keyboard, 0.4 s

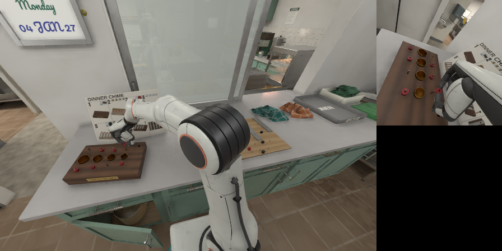R -354 539 485, -2 100 0, -93 -2 37, 5, tips 24 47 154, 26 82 157, 9 63 93, -14 59 83, -31 58 75. Base. Camera 1563, 0 64 77, 100 0 0

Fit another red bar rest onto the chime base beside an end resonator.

> a10 f11 s2 x4
